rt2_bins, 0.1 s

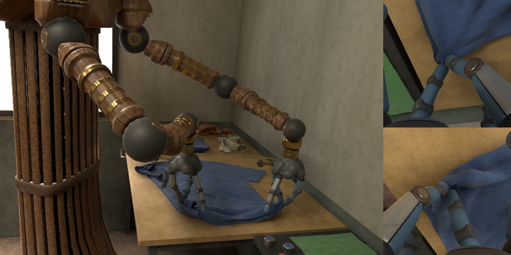R 420 -10 882, 0 0 -100, 53 85 0, 0, tips 0 -10 182, 115 0 177, 0 8 183, -122 0 175. L 785 129 877, 0 0 -100, -89 46 0, 0, tips 0 9 181, 116 0 177, 0 -10 180, -125 0 174. Base. Camera 769 -1194 1484, -26 93 -26, 96 29 7

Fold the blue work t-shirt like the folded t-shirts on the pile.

0 127 127 128 128 128 128 255 128 128 128 128 128 128 128 128 128 128 128 128 129 128 128 128 128 128 255 128 128 128 128 128 128 128 128 128 128 128 128 128 128 128
